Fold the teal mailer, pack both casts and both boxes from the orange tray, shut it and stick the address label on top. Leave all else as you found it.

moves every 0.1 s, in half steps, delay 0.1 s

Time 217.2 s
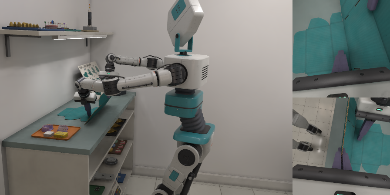C514 R441609686497594465401501512002e514553732 L415634669506586550599500487000e460567580

hold
R515518498
R538538495 L501508494
R548558494 L496480479502496497500
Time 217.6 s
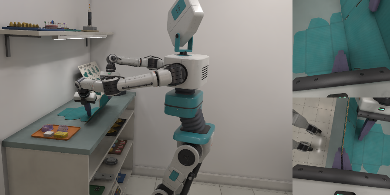C514 R443611685496594466401500512002e515554734 L415634669506586550599500487000e460567580

R545570495 L490448459505490491540
R541576494 L485438444512486488540
R533576496 L484452434516482486540
R520570498 L480468425517478484540
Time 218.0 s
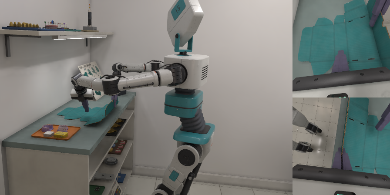C514 R452626684495594466401499513002e521562743 L412624659507583556600495495008e461564572

R508554498e504520498 L477476423518478485540
R503530499e501504498 L475484433520478486540
Re499502497 L470492449520476486540
L463506468520476486540
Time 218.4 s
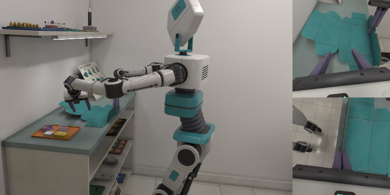C514 R454633684495594466401499513002e522566744 L407619644505573568598484511090e466565558

L459512482520476486529
L457514490521476489500
L459516494520478491500
L474528505513486494500
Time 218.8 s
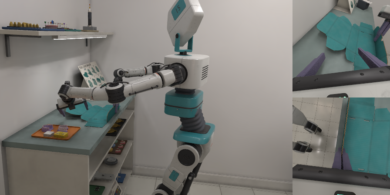C514 R454633684495594466401499513002e523566744 L399621640498561579593472524128e468570556

L488536523
L502530558
L511514586
L518492593504506498500
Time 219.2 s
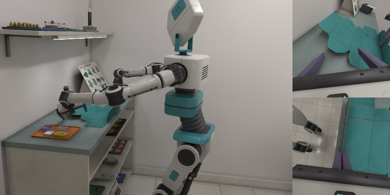C514 R454633684495594466401499513002e523566744 L397627649496558581591469527128e467575561

L525472583508514495500
L537454551507520492500
L554444519505526491500e495476501
L561448493503528495500
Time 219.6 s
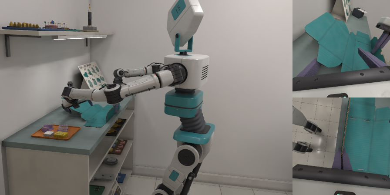C514 R454633684495594466401500515002e523566744 L404619663508554584592464515128e464575570

L566466480501532498500
L566488477501532498500
L562504479501528498500
L557518483500520500500
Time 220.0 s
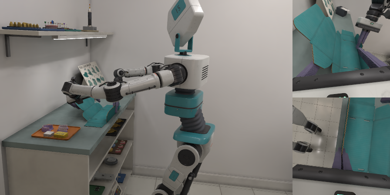C514 R454633684495594466401500514002e523566744 L418613658526553581593463494128e464571566

L555528491
L554530496500506500500
L550522495501504505500
L548516494502502513500
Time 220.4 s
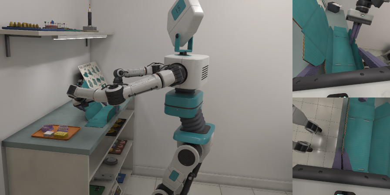C514 R454633684496594466401500513002e522566744 L428617656530554579593466488128e467573559

L545516495501500517500
L533524496502502524500
L522534499499504528500
L512546500498504529500
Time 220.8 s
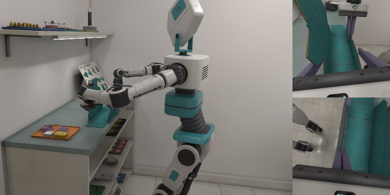C514 R454633684496594466401500511002e522566744 L436621655519557580598483488128e473573548

L507556500497504528500
L503552499497502517500
L497542501495502504500
L495530501
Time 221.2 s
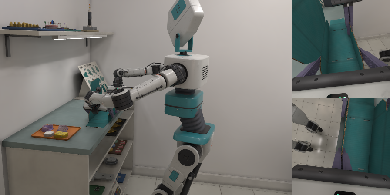C514 R454633684496594466401500512002e522566744 L437630655510561579599501487128e476575544

L493514500
hold
L497504501
hold
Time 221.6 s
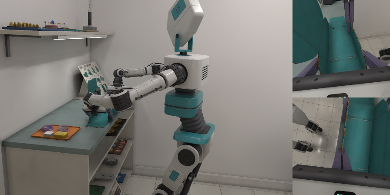C514 R454633684496594466401500512002e522566744 L436632655511561578599500486128e475576546

L498504499500500500490
hold
hold
hold
hold
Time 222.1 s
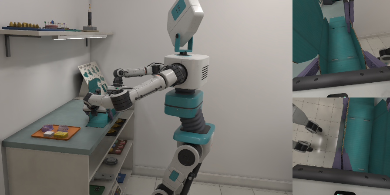C514 R454633684496594466401500512002e522566744 L436632655511561578599500486121e476576546

hold
R498514499500502500540 L496504500500498500497
R498514499500502500540
R498514499500502500540
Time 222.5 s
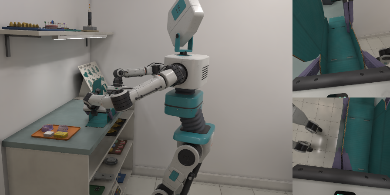C514 R454633684496594466401500512002e522566743 L436632655511561578599500486120e476576546

R498514499500502500540
R497508498499502502540
R495510501502502501540
R496508500500500500540
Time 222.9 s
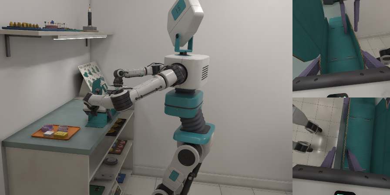C514 R455634684496594466401500513045e523567744 L436632655510561578599500487120e476576546

R495510501500500500540
R496510500500500500540
R497508501500500500532
hold
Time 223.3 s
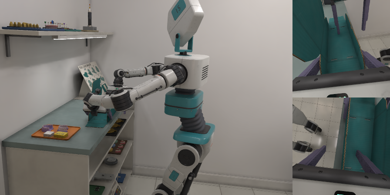C514 R454634684495594466401499513126e523567744 L435632655510561578599501487121e476576545

R497508501499500497500
hold
hold
R495488532
R490472566499502497500
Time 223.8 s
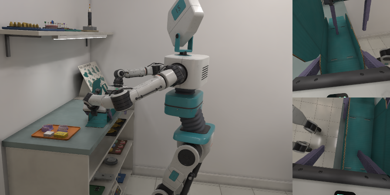C514 R454634684494594466401499513127e523567744 L435632655510561578599501487120e476576545

R487472583501510498500
R488484584504520498500
R482494583503524499500
R476498581498526503500
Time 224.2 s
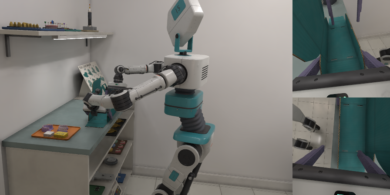C514 R451630702492594468403500523128e526564749 L436632655510561578599501487120e476576546

R470500576493526508500
R466502568491524511500
R452502544497512512500
R440500517502498515500
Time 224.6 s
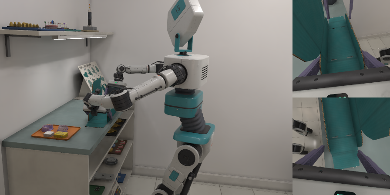C514 R445630718481592466409496540128e531565754 L436632655510561578599501487120e476576546

R450500498500486512500
R472502492497482505500 L500504500498500499500
R489504487499476497500
R503506480503472490500
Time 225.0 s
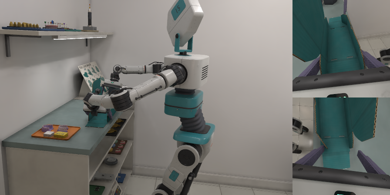C514 R436630718480591463405491530128e526565748 L435632655510561578599501487120e476576546

R517512484498472487500
R526516495493474489500
R521512501495484492500
R507504500
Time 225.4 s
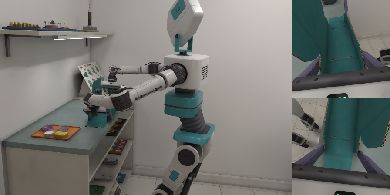C514 R440632715495591458401499510128e518565738 L435632655510561578599501487120e476576546

hold
R499500502500500500460
R499500502500500500460
R498500499500500500460
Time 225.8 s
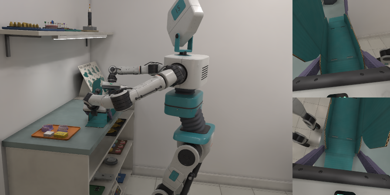C514 R441632715496591458400500509128e518565737 L435632655510561578599501487120e476576546

R500500500500500500460
R500502500500500500490
R500502500500502500490
R500502500500500500490
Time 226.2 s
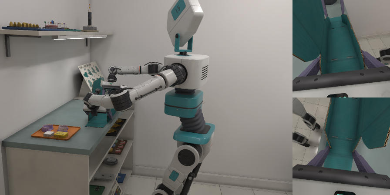C514 R440632715496591458400500509087e518565737 L436632655510561578599501487120e476576546

R500500500500500500495
R500500500
R500500500500500500495
hold
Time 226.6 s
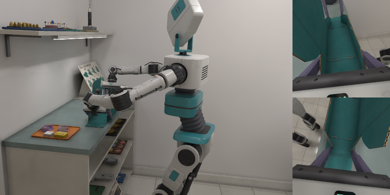C514 R440632715496591458400500509075e518565737 L436632655510561578599501487120e476576546

hold
R498500499500500500490
R496500491500500507490
R495500481502500515490
R498498476501500522490
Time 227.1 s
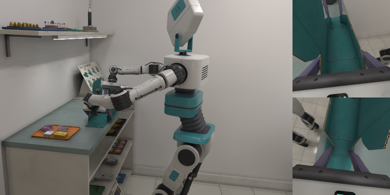C514 R440632714492591459401496509057e519565739 L436632655510561578599501487120e476576546

R497494477502500524490
R498494480501500522490
R498494480500500516474
R498492476
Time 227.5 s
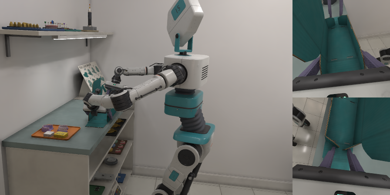C514 R440631710478589461403480509035e528568750 L436632655510561578599500487120e476576546

R498492473499498502507
R496490467
R495488462498500499536
R495488462
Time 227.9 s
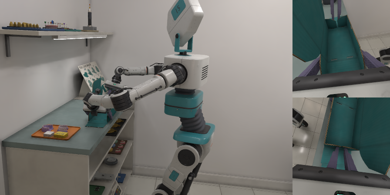C514 R439630705476589460403478509020e528568750 L436632655510561578599500486120e476576546

R495488462499500502540
R496492467499500502531
R497498475
R498502485
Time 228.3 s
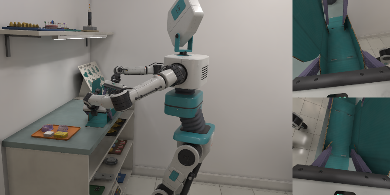C514 R438627697475588460403477509073e526567748 L436632655510561578599500486121e476576546

hold
hold
R500498496500500500490
R505478503500500500490
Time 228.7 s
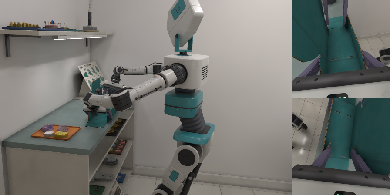C514 R438627695476588460403478509073e525567747 L436632655510562578599501487121e476576546

R509456512500500500490
R510444522500500500500
R509446527500500500540
R516464547498500499540
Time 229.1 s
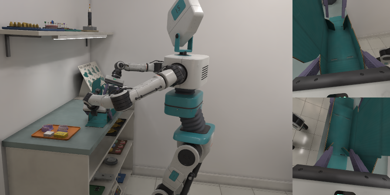C514 R440619698475588460403477509063e527563750 L436632655510561578599501486120e476576546

R520482571499500497540
R517496583501500494540
R510502583505500489540
R504508582508500484540
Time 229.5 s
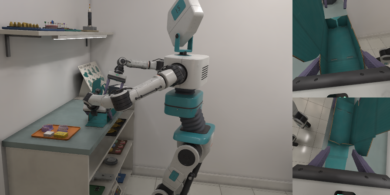C514 R444614714478589461402480509095e532561756 L436632655510561578599500486120e476576546

R497516578509500477524
R493528561506502478500
R490536543504502482500
R493536531505500484500
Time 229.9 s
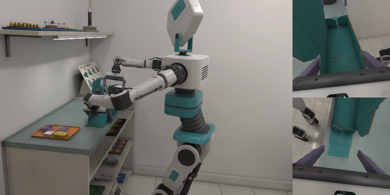C514 R443618728491593464401494509127e525558749 L436632655510561578599500487120e476576546

R497522517503500490500
hold
hold
hold
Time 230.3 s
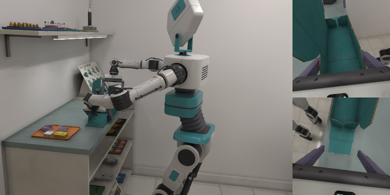C514 R443622731497594465400500509127e518557740 L436632655510561578599500487120e476576546

hold
hold
R498502499
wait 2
R500506500
R505542503500502500500
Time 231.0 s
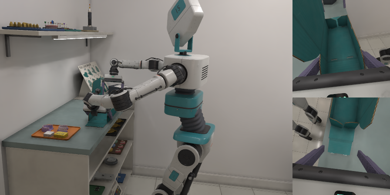C514 R442622731497594466400500509127e518557740 L436632655510561578599500487120e476576546

R510576506500504500500
R509564505
R503530502500502500500
R500514500
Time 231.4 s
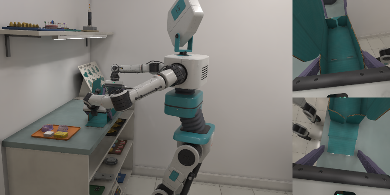C514 R444633732496594466401500511127e520563741 L436632655510561578599500487120e476576546

R499514502
hold
hold
R500512500500500500472
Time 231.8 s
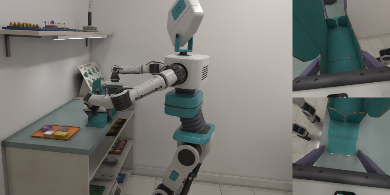C514 R444635732496594466401500512127e520564741 L436632655510561578599500487120e476576546

hold
hold
hold
hold
hold
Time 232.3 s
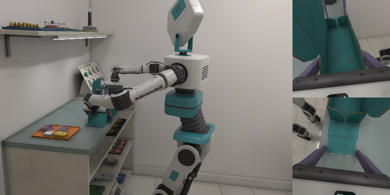C514 R444635732496594465401500511106e520564740 L436632655510561578599500487120e476576546

hold
R500512500500500500492
R499500497503500499500
R499478497
R499452490510500499500
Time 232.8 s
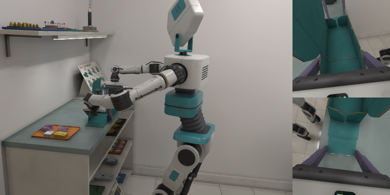C514 R444635732496594466401500512106e520564741 L436632655510561578599500487120e476576546

R497432482520500498500
R495428469528500496500
R494432456533500496500
R493440449531500495500
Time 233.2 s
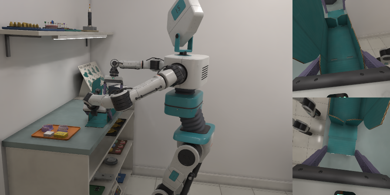C514 R444624731497598478401500512106e520556743 L436632655510561578599501487120e476576545

R493452449526500495500
R494470459518500497500
R497486475508500498500
R498498487500500500522
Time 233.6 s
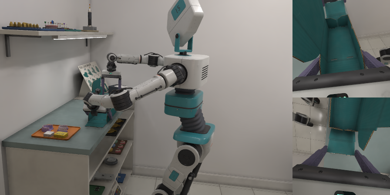C514 R443612721500600503401500512106e516548735 L435632655510562578599501487120e476576546

R499502495
hold
hold
R500502500498500499500
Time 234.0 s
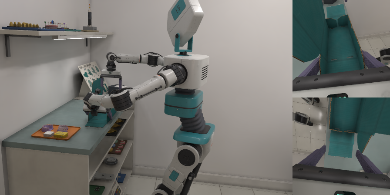C514 R443611719500600504401500512116e515548735 L435632655510562578599501487120e476576545

L501502503
R500498512496500500500
R504494533490500501500
R505494550485500502500
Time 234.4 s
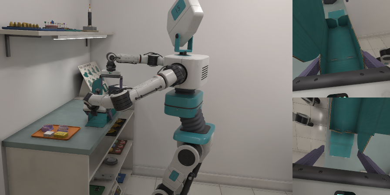C514 R443611719500600503401500511128e515548735 L435632655510562578599501487120e476576546

R505494553485500502500
R509500559480500502460
R514512574473500502460
R513516567477524500460
